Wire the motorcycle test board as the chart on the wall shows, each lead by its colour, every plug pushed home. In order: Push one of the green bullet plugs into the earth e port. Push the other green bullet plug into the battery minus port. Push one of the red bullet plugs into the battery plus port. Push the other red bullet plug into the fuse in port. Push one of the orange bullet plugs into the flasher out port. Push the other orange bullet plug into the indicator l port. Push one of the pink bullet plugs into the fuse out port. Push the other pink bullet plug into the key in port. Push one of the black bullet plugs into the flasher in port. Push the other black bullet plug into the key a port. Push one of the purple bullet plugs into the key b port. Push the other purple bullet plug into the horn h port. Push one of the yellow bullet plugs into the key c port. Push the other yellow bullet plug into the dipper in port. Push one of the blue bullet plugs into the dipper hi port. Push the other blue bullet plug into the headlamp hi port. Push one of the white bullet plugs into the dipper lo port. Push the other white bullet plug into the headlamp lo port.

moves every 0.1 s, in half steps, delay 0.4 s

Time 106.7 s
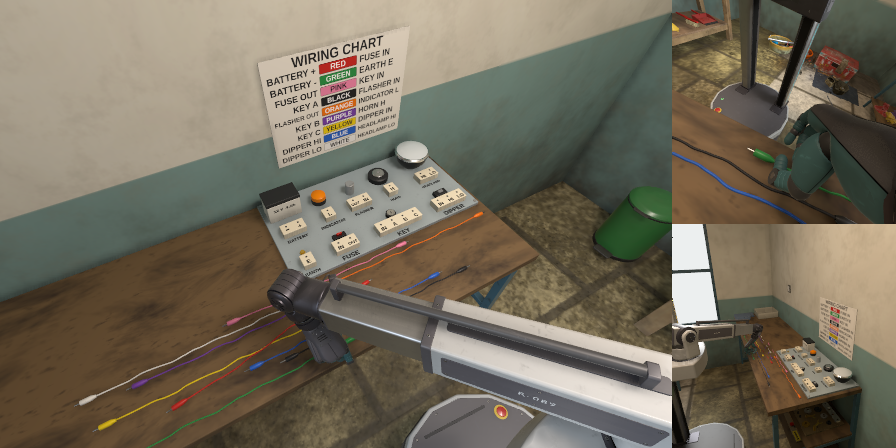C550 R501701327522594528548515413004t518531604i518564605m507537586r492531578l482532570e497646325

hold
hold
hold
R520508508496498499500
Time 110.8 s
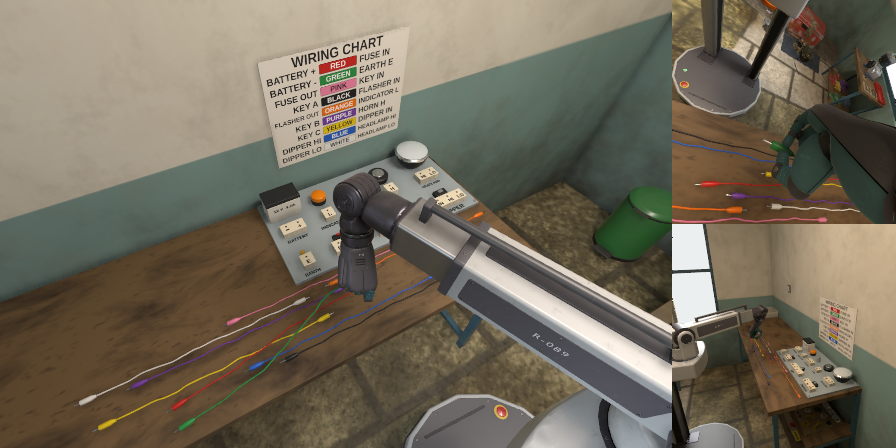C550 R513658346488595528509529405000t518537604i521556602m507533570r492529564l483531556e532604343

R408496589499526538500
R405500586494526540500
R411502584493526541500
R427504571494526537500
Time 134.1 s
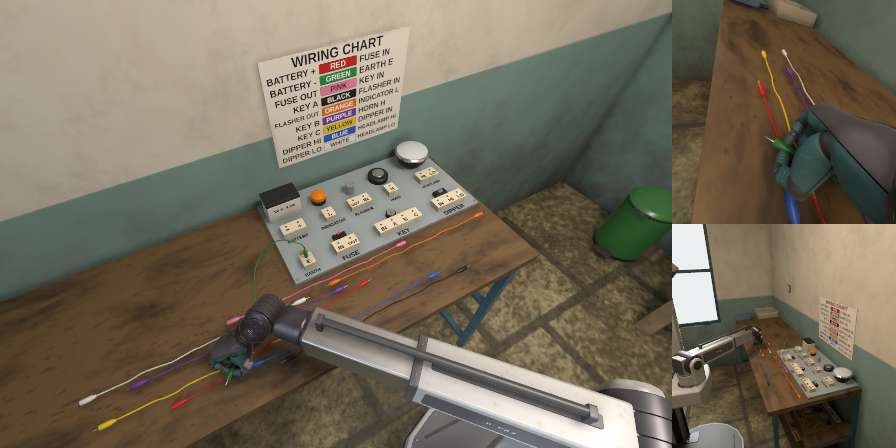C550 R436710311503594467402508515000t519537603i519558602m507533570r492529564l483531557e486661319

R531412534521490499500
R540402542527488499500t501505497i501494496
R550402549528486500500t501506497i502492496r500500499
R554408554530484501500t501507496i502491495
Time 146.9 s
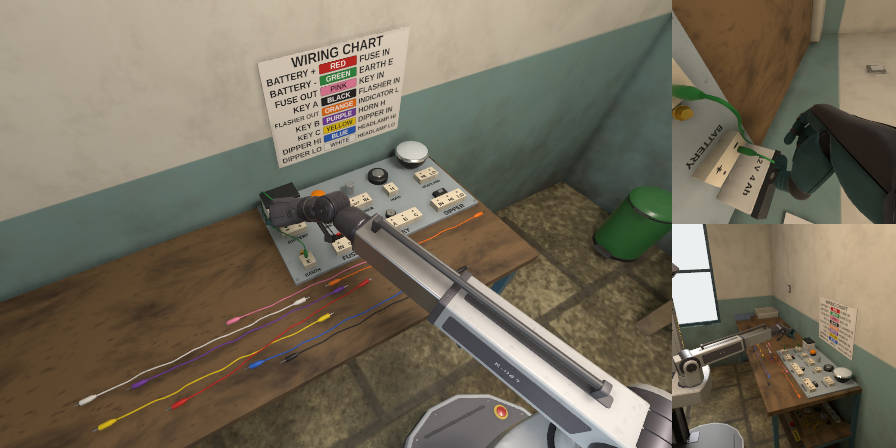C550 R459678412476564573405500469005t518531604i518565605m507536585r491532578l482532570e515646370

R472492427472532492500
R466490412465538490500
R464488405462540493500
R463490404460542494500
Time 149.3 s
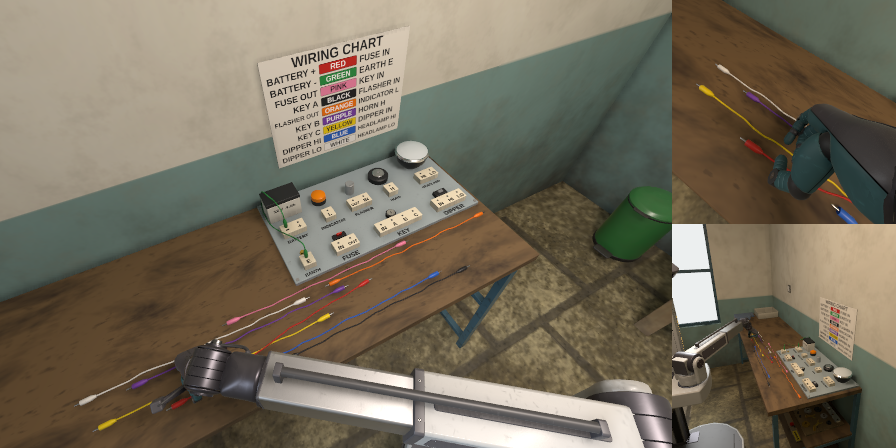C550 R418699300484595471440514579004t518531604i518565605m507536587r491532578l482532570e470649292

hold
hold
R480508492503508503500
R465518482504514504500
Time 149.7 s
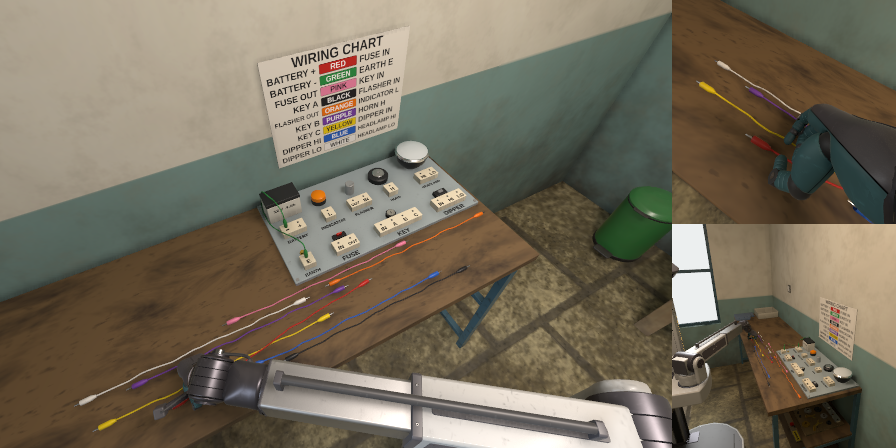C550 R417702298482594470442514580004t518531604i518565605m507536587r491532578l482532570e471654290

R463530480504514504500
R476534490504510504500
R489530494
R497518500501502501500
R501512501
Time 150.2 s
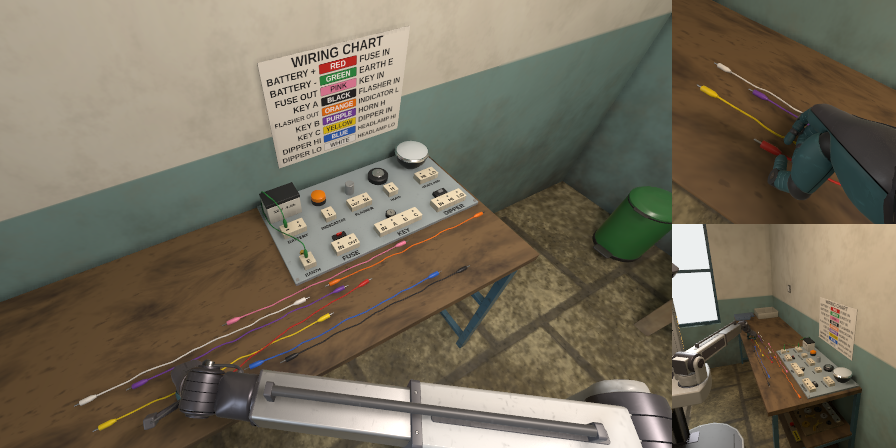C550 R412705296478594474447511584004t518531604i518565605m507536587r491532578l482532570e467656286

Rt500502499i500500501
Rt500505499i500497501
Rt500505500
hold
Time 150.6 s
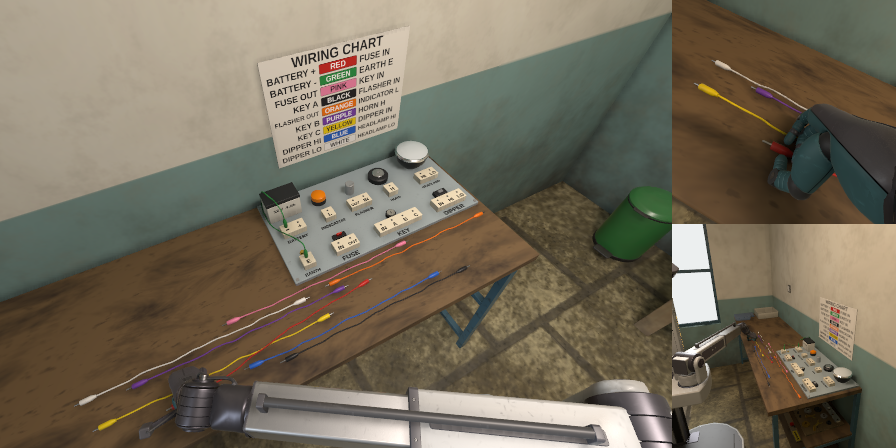C550 R410710295475594476450508586004t518531604i519563603m507536587r491532578l482532570e464661283

Ri500497501
Rt499503501i499501502
Rt500499500i500500501
Rt500502499i500499500m500499497r500499497l501500498
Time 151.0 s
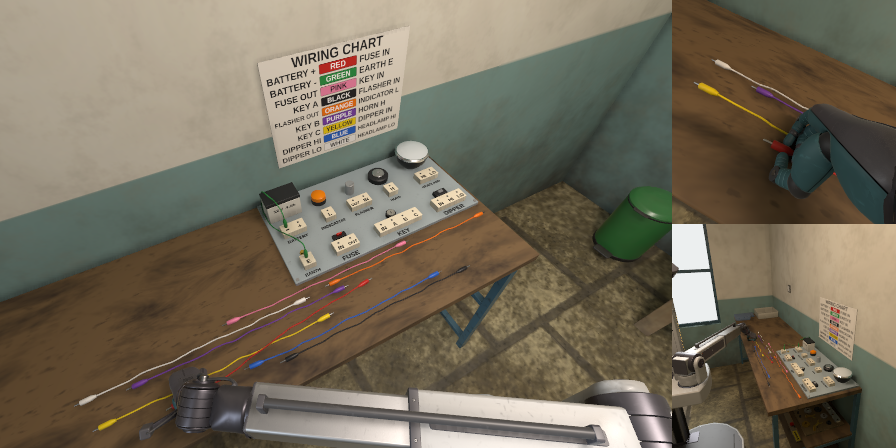C550 R410710294475594476450508586000t518534603i519560602m507536587r491532578l482532570e464662282

Rt500503498i500497499m500498496r500499496l502499496
Rt500504498i500497499m500498496r500499496
Rt500504499i501496500m500498496r500499496l502499496
Rm500498496r500499496l501499496
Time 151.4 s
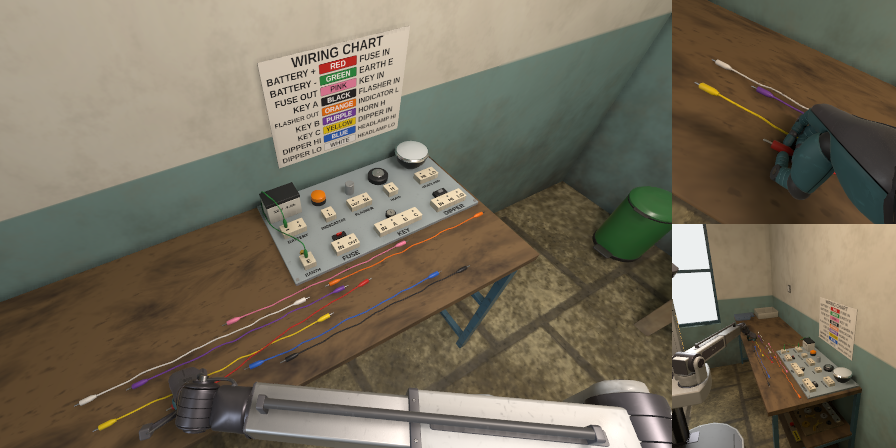C550 R410710294476594476450509586000t518535603i519559602m507536587r491532578l482532570e464661282

Rm500498496r500499496l501499496
R501504501t499504498i500496498m500499496r500499496l501500497
R501496501t500508496i501493496m500499496r500499496l501500498
R501486501t500509495i501491495m500499496r500499496l500500498
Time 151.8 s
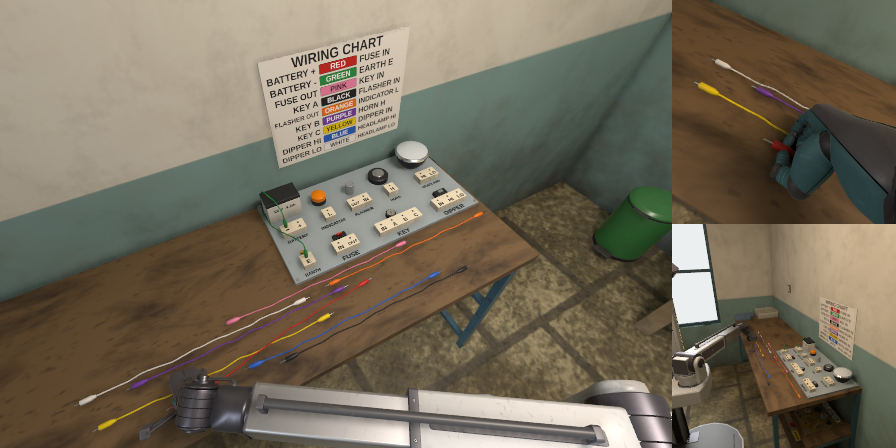C550 R410710294476594476450509586000t518537603i519558602m507534582r492530574l483531565e464662282

R504472504500498497500t500508496i501492496m500499496r500499496l500500498
R509456508501494496500t500505497i501495498m500500496r500499496
R517436517504482493500t501504498i501497499r500500496l500501499
R530418527510472490500m500501498l500501499
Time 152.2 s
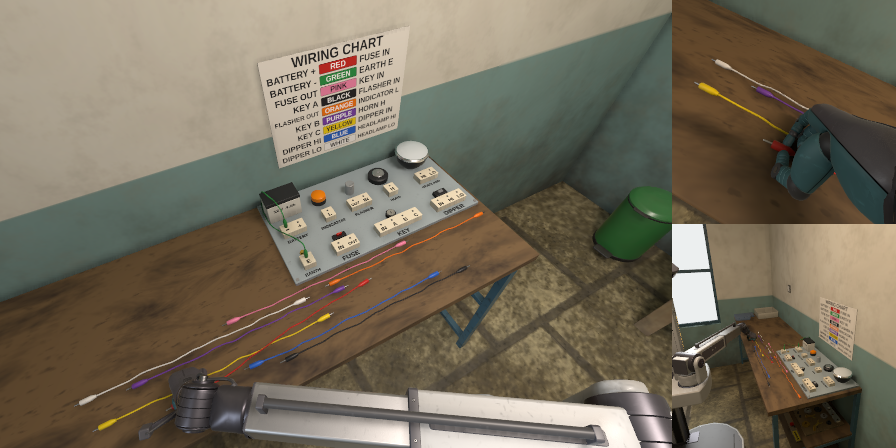C550 R410710294476594476450509586000t518537603i519558603m507532577r492529570l484530561e464661282

R543404537514462486500i501496498m500501498r500500497
R551398545517456483500m500501498r500500497
R560402551520454483500t500505497i500495497
R567412555521452484500t500506496i500494496
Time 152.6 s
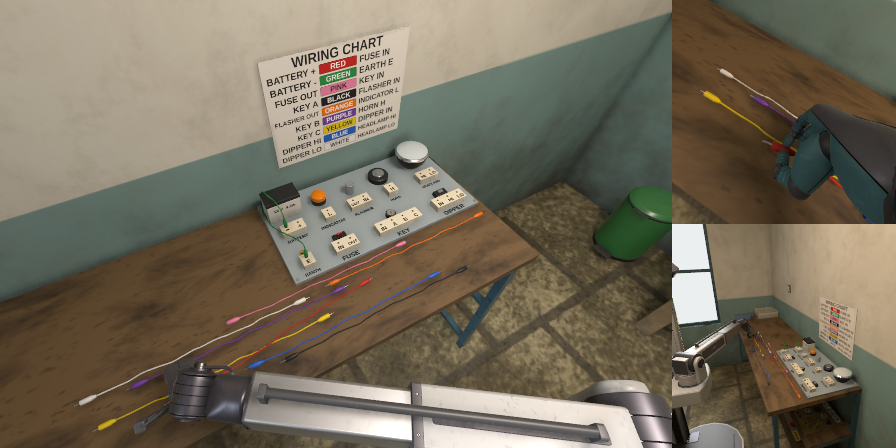C550 R413699297482596477443509581000t518537604i519557603m507532573r492528566l483530558e465653284

R577428565521452487500t500507496i501493496l501500500
R585448571523452489500t501508495i502492496
R592468575523456491500t501509494i502491495
R595484578521460493500t502510494
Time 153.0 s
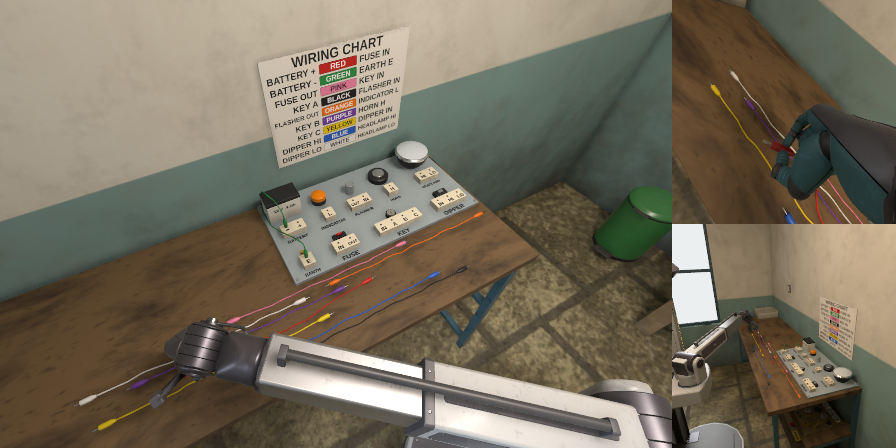C550 R425678306499599487420507560000t518537604i519557603m507533570r492528564l483531557e473634294

R596494579520464494500t502511494i501491495
R598498580520464497500t501510495i500492496m500500499
R596500579520464500500t501509495i499494497
R592500583520464500500t501506496i497497498
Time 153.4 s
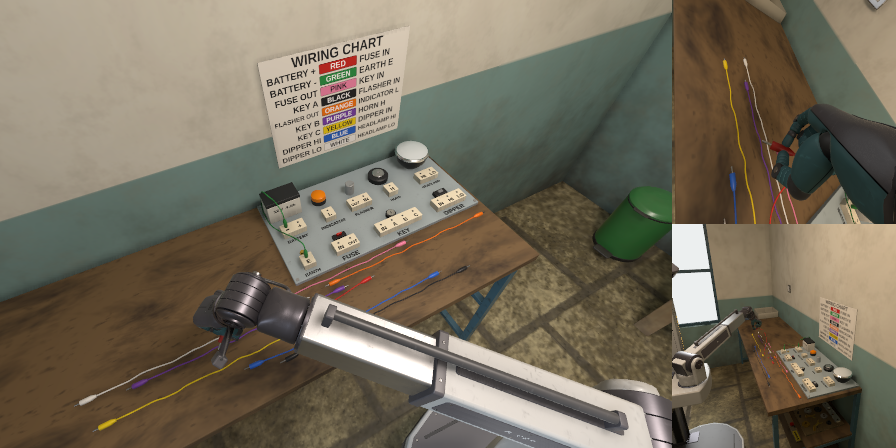C550 R444668321507600505405505531000t518537604i521556603m507533570r492528564l483531556e488623306

R578500595521462499500
R557500607523460500500
R529500619523460503500
R502500623520462506500t501507496i501494497
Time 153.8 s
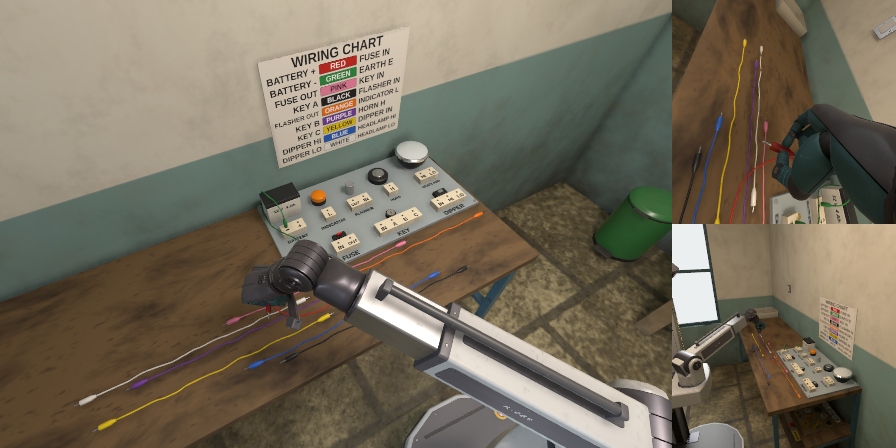C550 R462668336506598520400504509000t517537605i520556603m507533570r492528564l483531556e509624318

R486500624518464507500t501508495i501493496
R480500624520466508500t502509495i502492496
R478500624518466510500t502510494i502491495
R479500623517464511500t502511493i502491494
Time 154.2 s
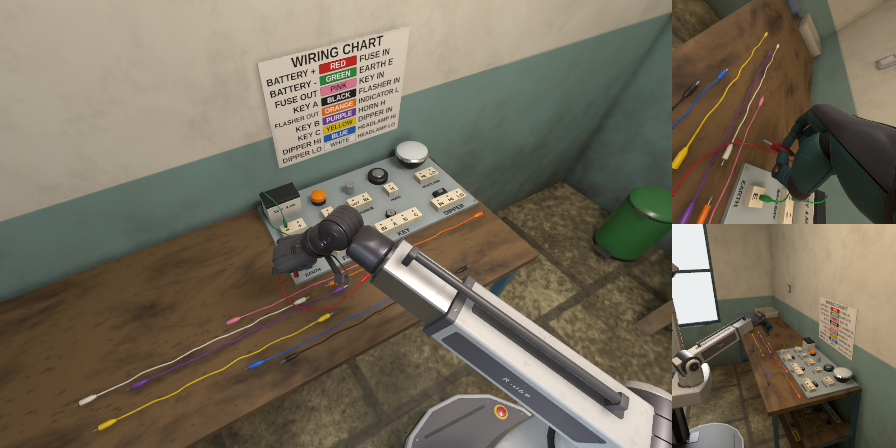C550 R474667362494593537403503477000t518537604i519557603m507533570r492528564l483531556e522625336

R480500624517464511500
R480502624517464514500t501512493
R479508623516462516500
R480520616517462517500
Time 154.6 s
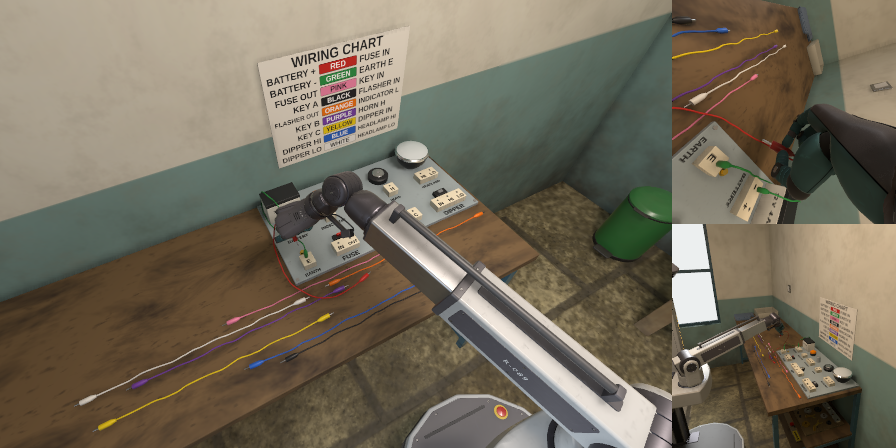C550 R469667388478586545412502453000t518537604i521556603m507533570r492528564l483531556e521627362

R486548591516462518500
R492576562513462518500
R496584533509474514500
R500574511504486507500t502510493i499493496
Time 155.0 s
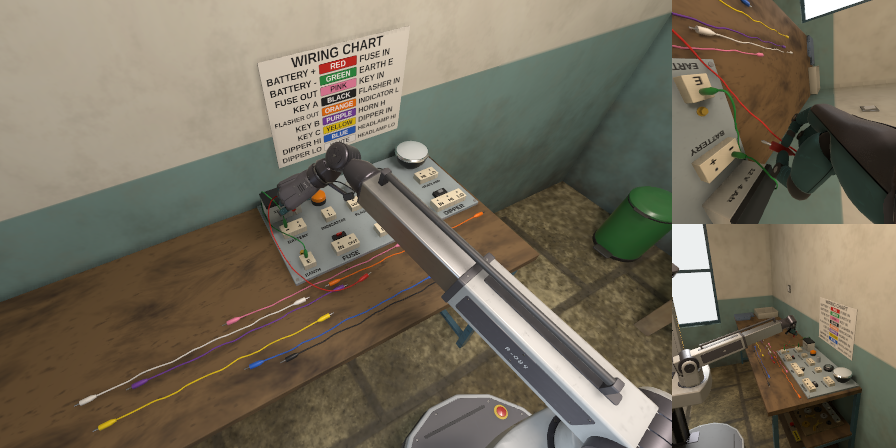C550 R464668415457578546428501430000t518537605i522556602m507533570r492528564l483531556e519630391

R503552500t502507495i498496498
R503528500t502506496i499497499
R503514500
R503510500
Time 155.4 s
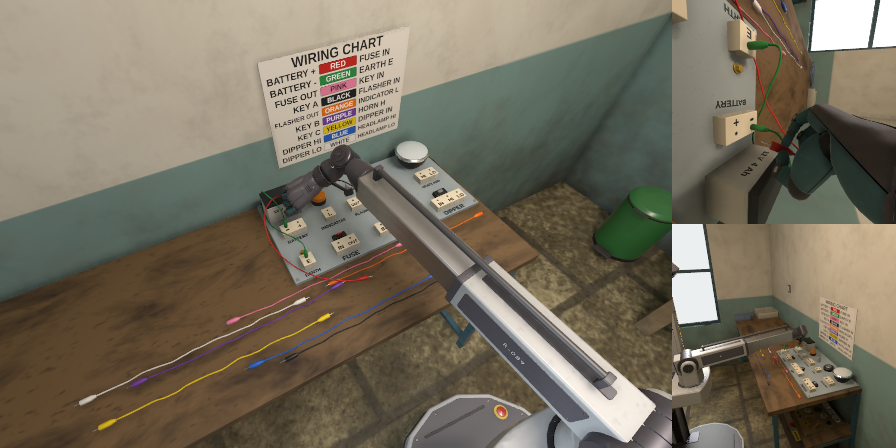C550 R461681426439569540445500416000t518537605i522556602m507533570r492528564l483531556e519646410

hold
hold
hold
hold
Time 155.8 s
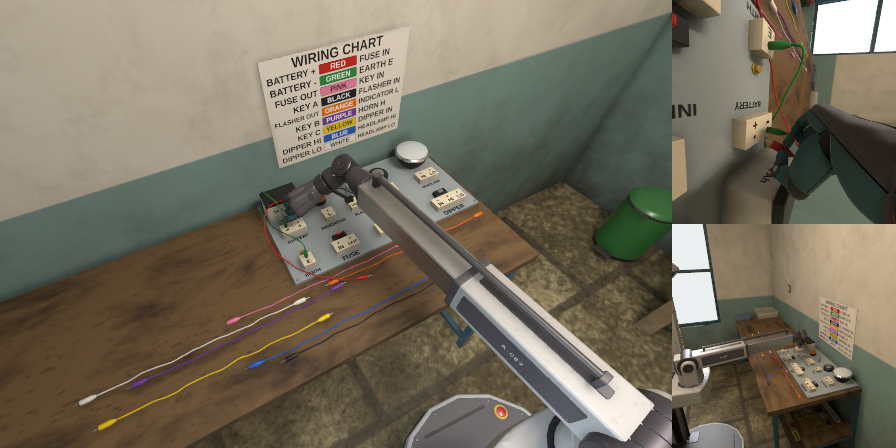C550 R461689426438568539447500415000t519537604i519557604m507533570r492528564l483531556e519653411

hold
R501500501
hold
R501500501501500501500
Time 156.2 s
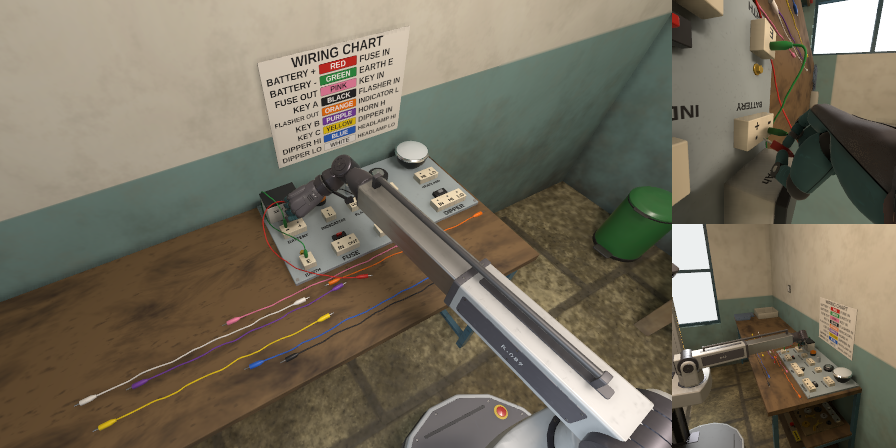C550 R461690426438568539447500415000t519537604i519557604m507533570r492528564l483531556e519654411

R500502500507500507500
R500504500514500511500
R500506500517500514500t500505497
R500508500516498513500
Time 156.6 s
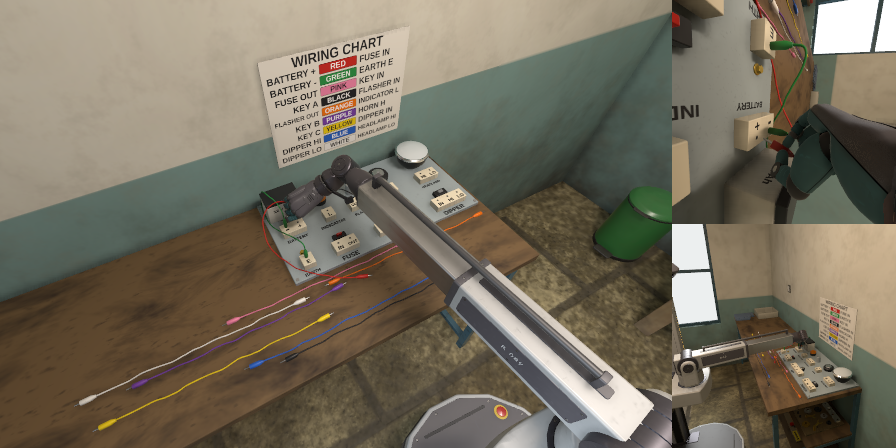C550 R461690426438568539447500415000t519537604i519557604m507533570r492528564l483531556e519654411

R501508501510498507500
R501508501
hold
hold
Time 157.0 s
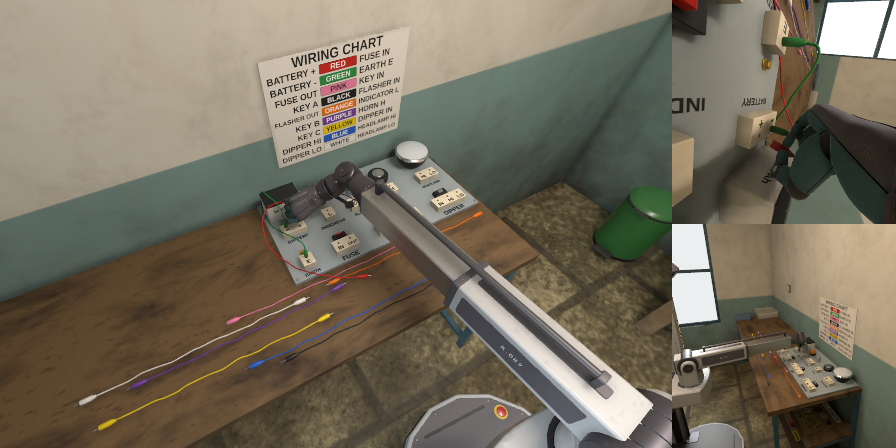C550 R461691426433558545447504415000t519537604i519557604m507533570r492528564l483531556e521657408

R501502501t500506497i501494497
Rt501507496i502493496
Rt501508496i502492495
Rt502509495
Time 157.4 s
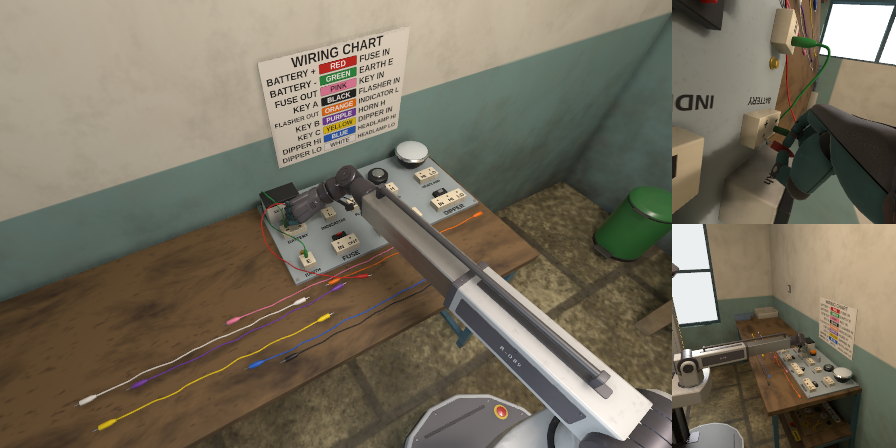C550 R461692426431556546448506415000t518537604i519557604m507533570r492528564l483531556e522659407

Rt502511494i501491494
Rt501510494i500492495
Ri500492495
R506496500497500503500t501506497i500496498
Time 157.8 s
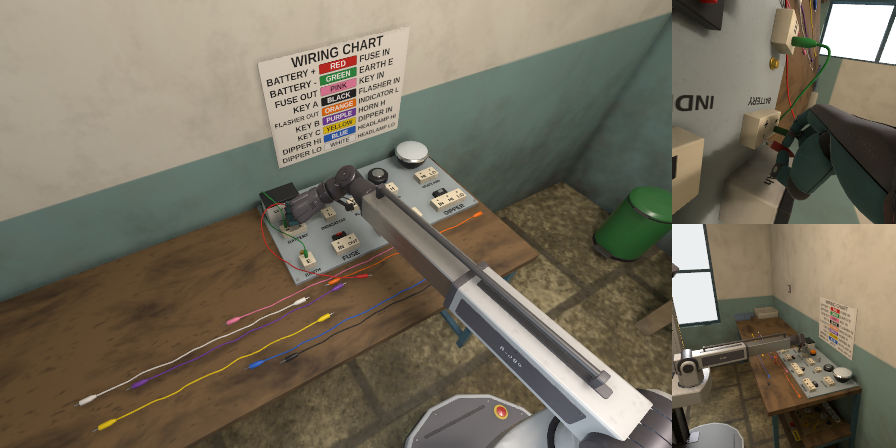C550 R460692426431556546448506415000t518537604i520556603m507533570r492528564l483531556e522659407

R508496497496500504500t501503498i500498499m500500501
R507498499m500500503r499501500l501500503
R506500500i500498499m500500504r499501502l501500504
R503504500m500500505r499501503l500500505
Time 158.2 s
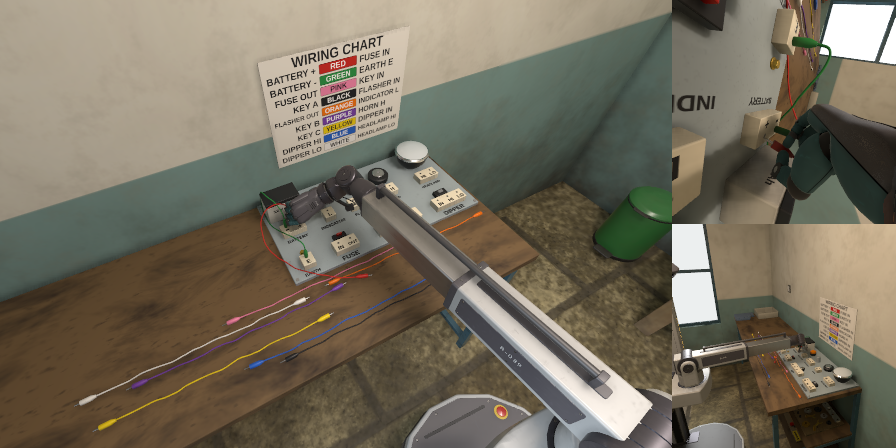C550 R461692426431556546448506415000t518537604i519556603m507533570r492528564l483531556e522660407

R503504500500500503500m500501504r500501502
R506502500506500511500m500501504r500500502l500501504
R508500497513500521500
R510500496514498525500
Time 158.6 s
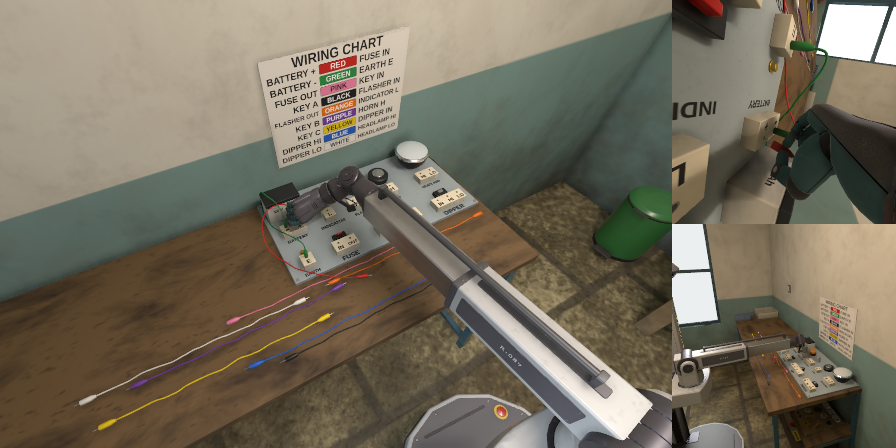C550 R462692425430556545447503415000t518537604i519557603m507533573r492529566l483531559e524660407

R510502496511498525500
R508502497507500518500l501500501
R508502497i501497498m500500499r500500498l501500500
Rt501504498i501496498m500500498r500500497l501500499
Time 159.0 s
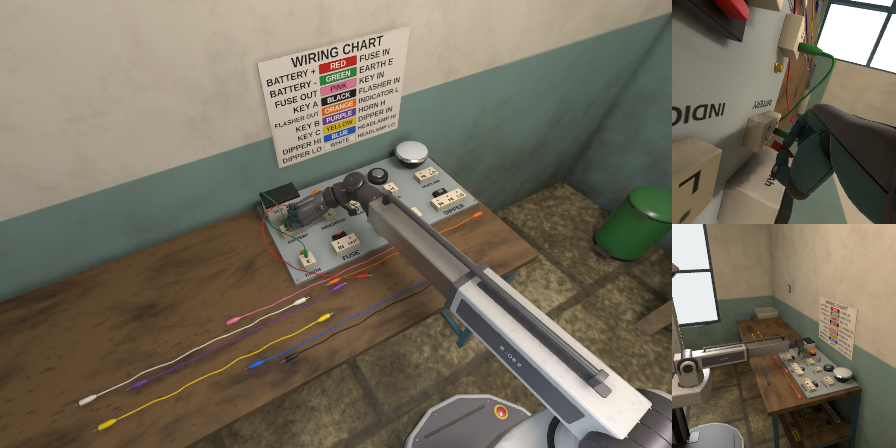C550 R462692425425545548447503415000t518537604i519557603m507533577r492529569l482531562e526664405

R503500500t501505498m500499497l501500498
Rt501505497i501495497m500499496r500500496l501500497
Rm500499496r500500496l501500497
Ri500496498l501500499
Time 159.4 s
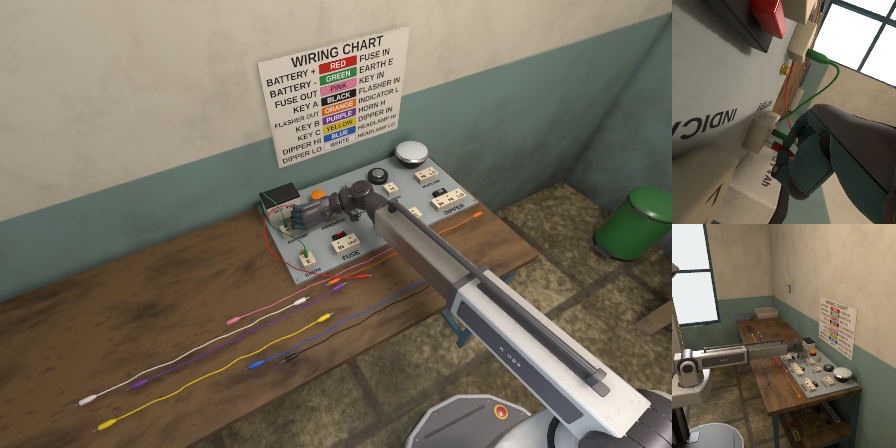C550 R464692424421535550447501415000t518537604i519557603m507533577r492529569l483531562e531669403

Rt501507497i500495498m500500498r499500497l501500499
Rt501507496
Ri501495497m500500499
Rm500500499
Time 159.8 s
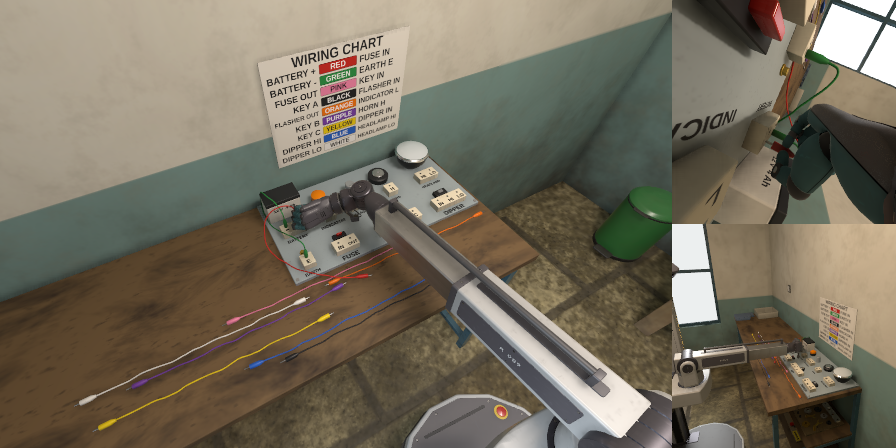C550 R464692424421535550447501415000t518537604i520556603m507532572r492529566l483531558e531669403

hold
hold
R501502501
R501504499
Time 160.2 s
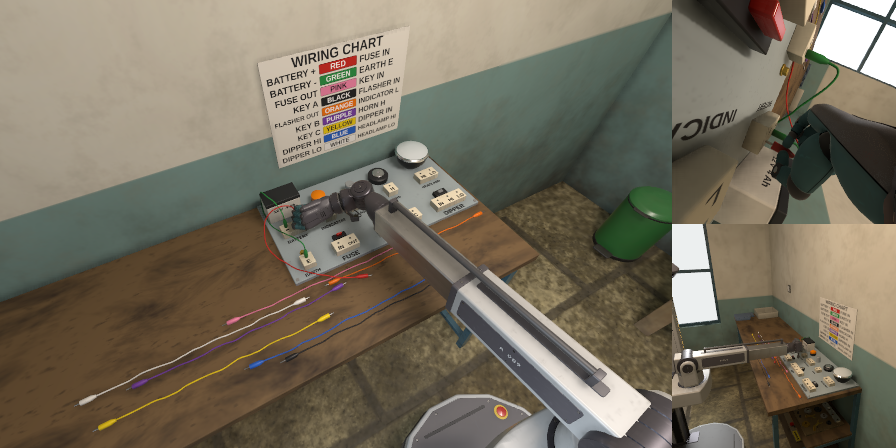C550 R464692424421535550447501415000t518537604i519556603m507532571r492529564l483531557e531669403

R501506499t501508496i501494497l501500500
R501506501t502509494i502493496
R500508503t503511493i502492495
R500508503t503512493i502491494
R501506501t503513492i501489493
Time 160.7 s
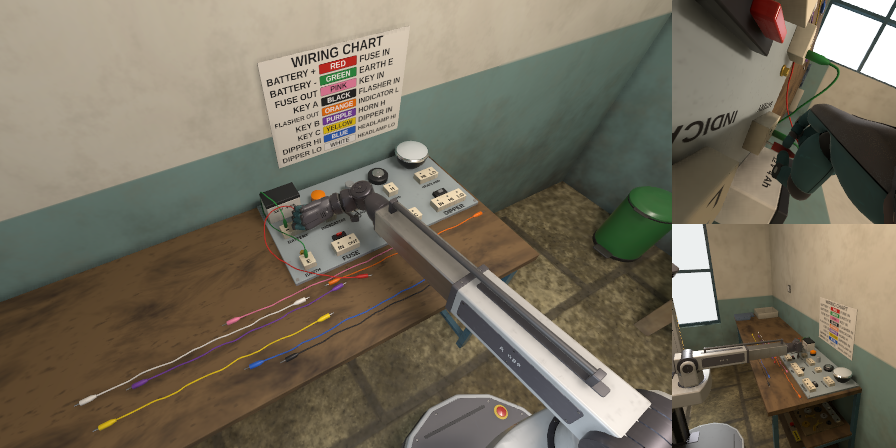C550 R464692423421535550447501415000t517537604i519556603m507532570r492529564l483531557e531669403

Rt503514491i500487491
hold
Rt502510493i501491494m500500499
Rt502508495i501496498r500500498l501500499
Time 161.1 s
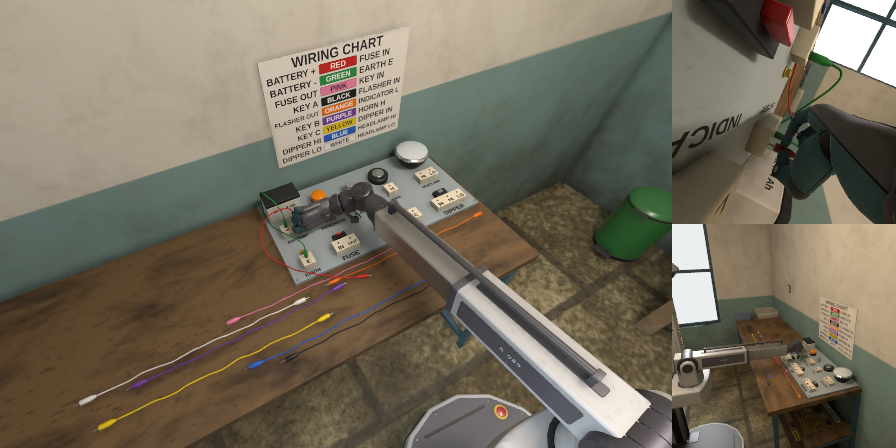C550 R464693423421535550447501415000t518538604i522557603m507532570r492529564l483531557e531670402

R500500500t501508494
Rl501500500
hold
hold
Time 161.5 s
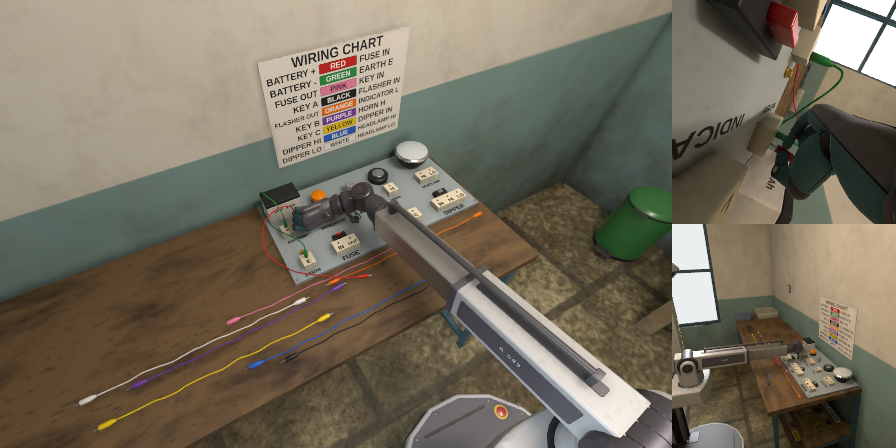C550 R464694424421535550447501415000t518537606i520555602m507532570r492529564l483531557e531670402

hold
R501500501499500499500
R499494504494500492500
R496488507490500484500
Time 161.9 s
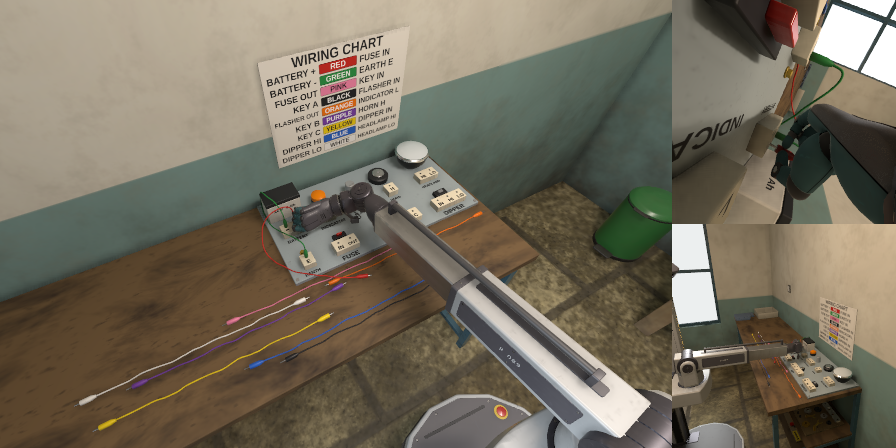C550 R464694423421535550447501415000t518537605i520556603m507532570r492529563l483531556e531670402

R493486507484500476500
R490492507480500469500
R489494509480500469500
R490498507484500473500
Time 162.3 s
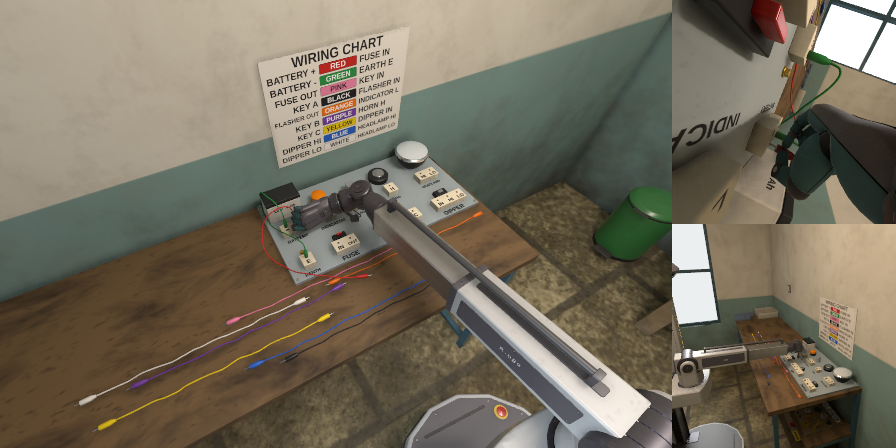C550 R464693424422540549447501415000t518537605i520556603m507532570r492529563l483531556e530669403

R496498504490500484500
hold
R501498501499500499500
hold
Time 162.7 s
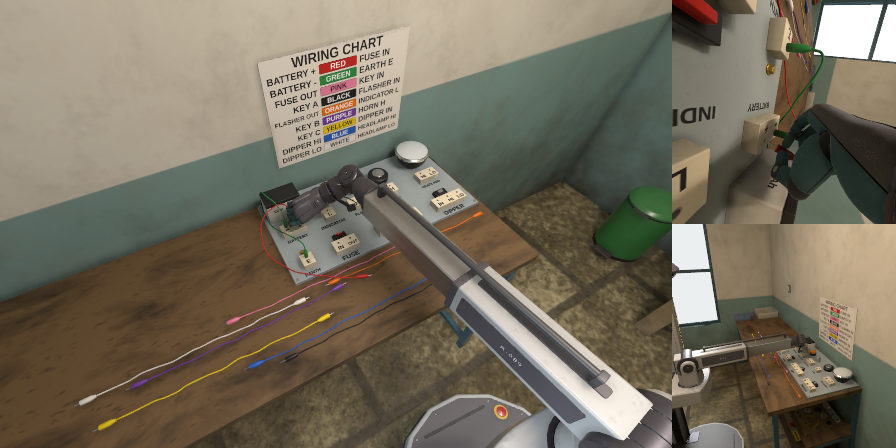C550 R462692425433561542448501415000t518537605i520556603m507532570r492529563l483531556e523660408

hold
hold
R503504500508500503500
R501508499514500506500
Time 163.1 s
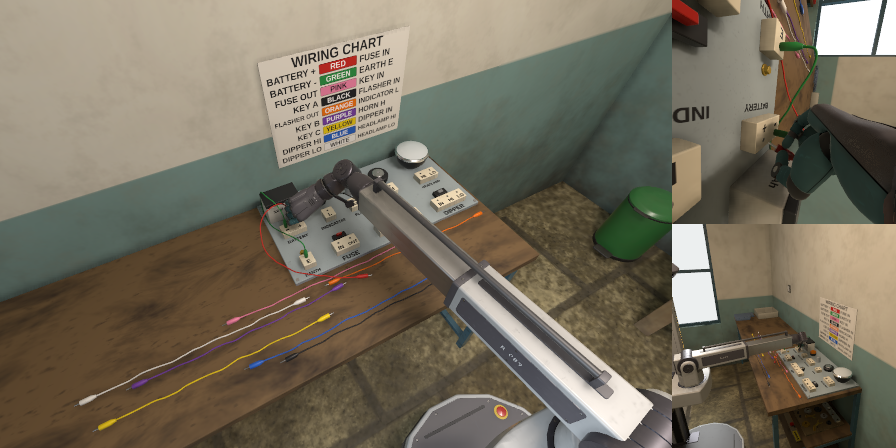C550 R461692425436566540448501415000t518537605i520556603m507532570r492529563l483531556e520657410

R500508500510500504500
R500508500
hold
hold
R501500501
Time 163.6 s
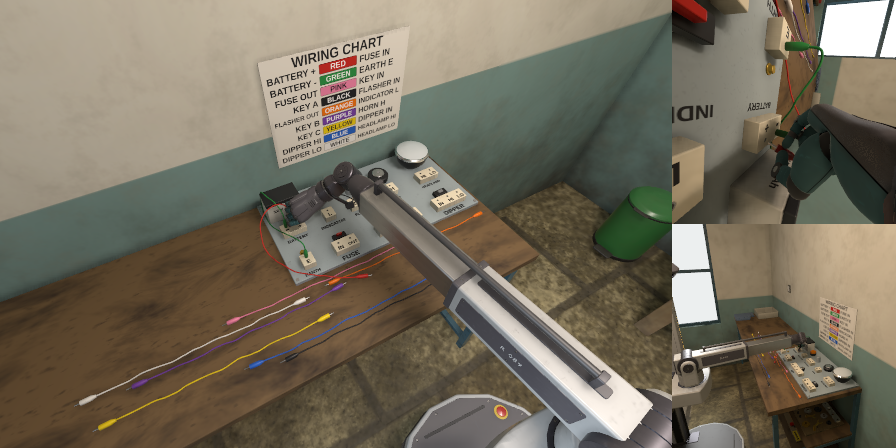C550 R461693425435563543448505415000t518537605i520556603m507532570r492529563l483531556e521658408

hold
hold
R501502501
R501504501
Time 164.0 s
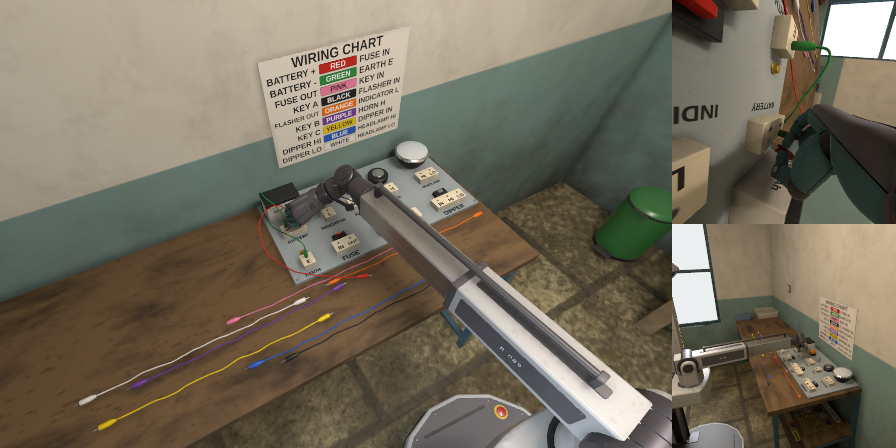C550 R461694425435561544448506415000t518537605i520556603m507532570r492529563l483531556e521659407

R501504501t502508495
hold
hold
R501500501
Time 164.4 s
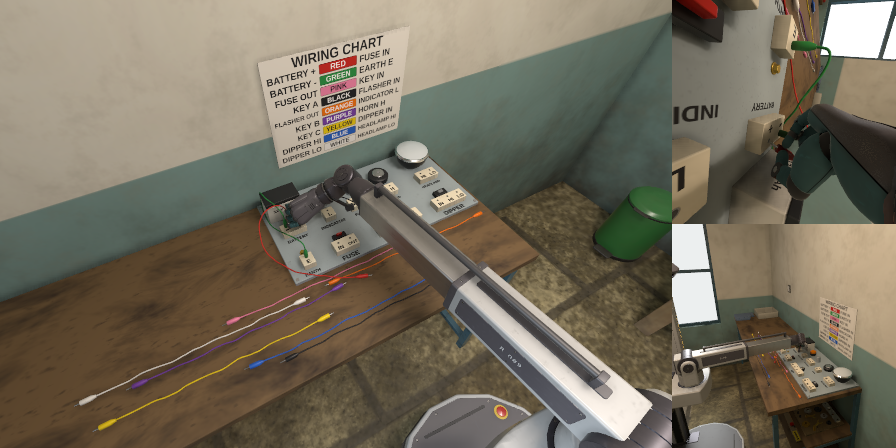C550 R461694425435562544448506415000t518537604i520556603m507532570r492529563l483531556e521659408

hold
hold
R503498500504500513500t501506496i500496498
R506496500509500525500i500497498m500500501r499500500
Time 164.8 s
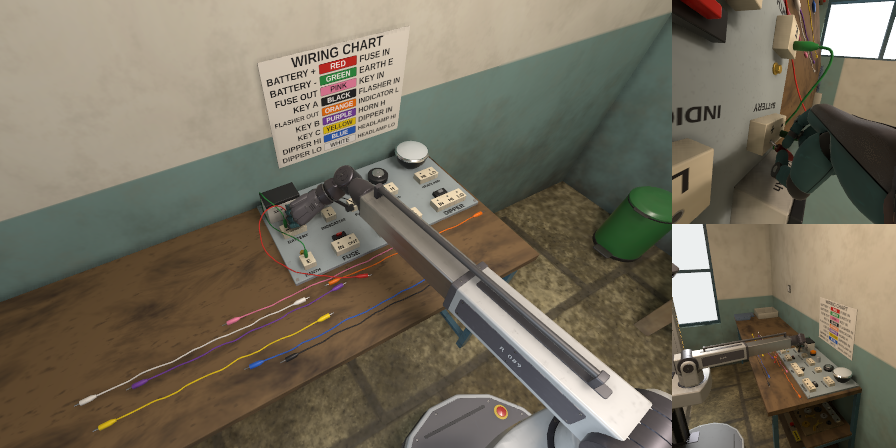C550 R461695425435562544448506415000t519537604i520556603m507532570r492529563l483531556e521660408

R508494500510500533500t500505497l501500502
R507496501509500531500t500504497i500498499m500500503r499501501l501500503
R504498501506500520500m500500504r500501502l501500504
R503502500m500501504r500501502l501500504
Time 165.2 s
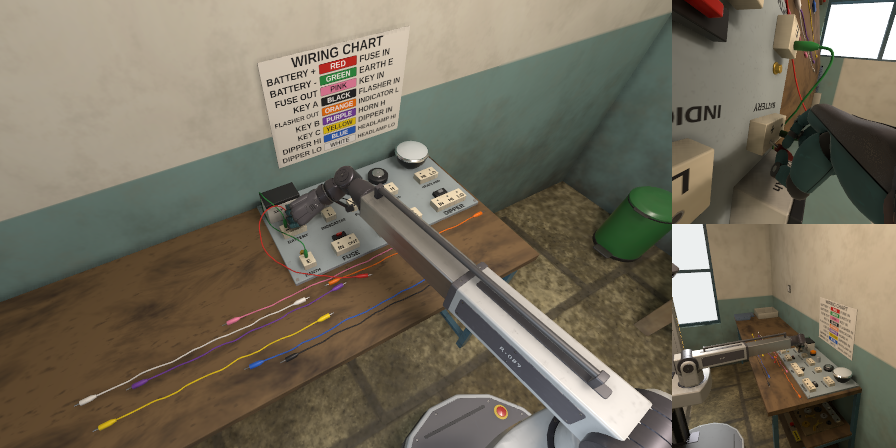C550 R461695425433559545448505415000t519537604i520556603m507532570r492529563l483531556e522661407

R503504500t499503498m500501504r500500502l501500504
R503506500r499500502
R506504500503500506500m500500503l501500503
R507500499507500510500r499500501
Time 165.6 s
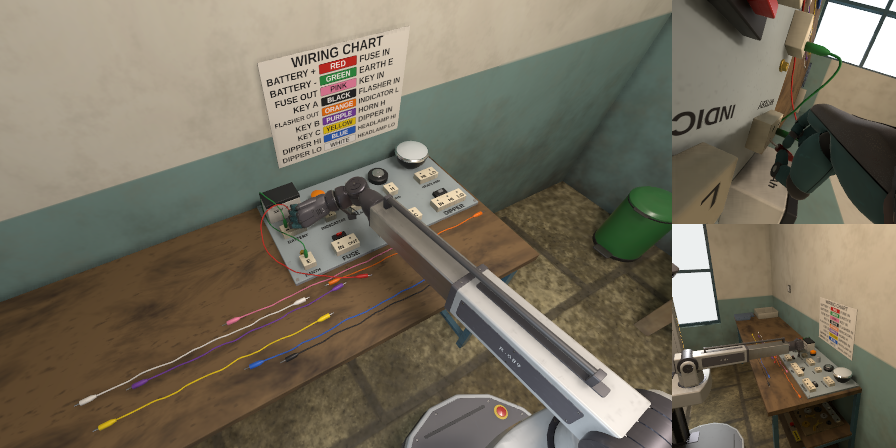C550 R462693425423542548447500415000t519537604i519557604m507532572r492529565l483531558e528668405

R507498499
R506500497
R506500497i500498499
R507498499
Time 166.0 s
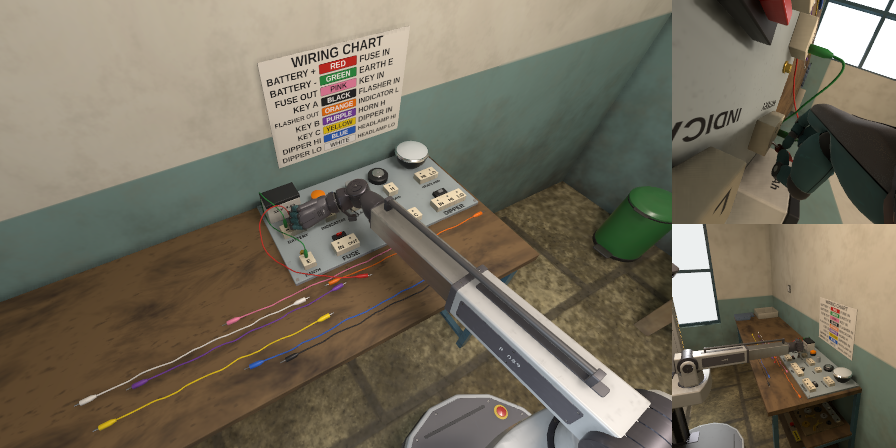C550 R462694425422539548447499415000t518538603i519556603m507533576r492530569l483531562e529670404

R507498499t499501500l501501501
R507500499t500502500i501498499r500500499
Rt500503500m500500499r500500497l501501499
R503498500t500503499i500497498m500500497r500500496l501500498
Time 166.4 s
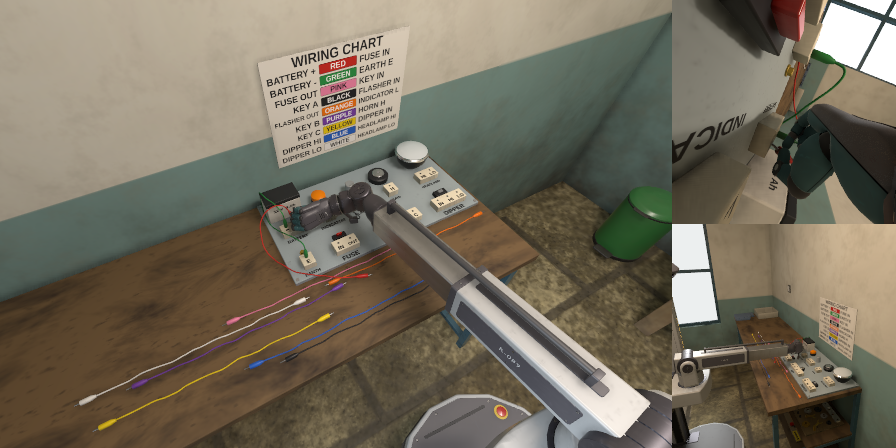C550 R463694424421536549447500415000t518540602i520554603m507533577r492529570l483530562e530671403

Rt500504499i500497498l501500497
Rt500501500i500498499m500499496r500500496l501500497
R501500501i500499500m500500499r500500498l501500500
Rm499500502r500500501l501500503
